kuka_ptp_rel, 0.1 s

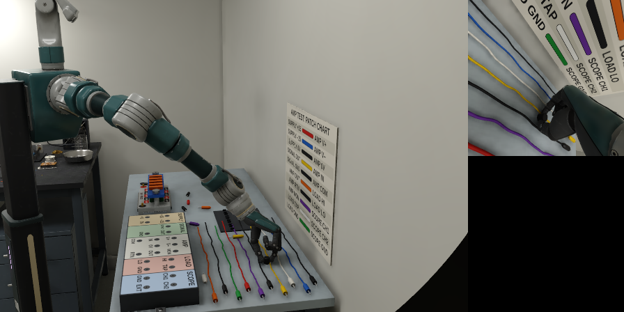R joints 55 88 -100 77 38 -27 64, 366 -689 17, -17 -25 -95, 84 -55 0, 4, tips 15 32 124, 16 58 125, 6 44 73, -10 40 64, -21 39 58. Torso joints 806. Base. Camera -447 -1554 627, 61 75 -26, 78 -63 -1

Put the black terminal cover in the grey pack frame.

PTP_REL {A1 0.06, A2 0.03, A3 0.04, A4 0.02, A5 0.12, A6 -0.06, A7 -0.17}
GRIP(0.0)
SET_middle({middle_x 0.0, middle_y 0.2, middle_z -1.7})
SET_ring({ring_x 0.1, ring_y -0.1, ring_z -1.8})
SET_little({little_x 0.5, little_y 0.5, little_z -1.2})
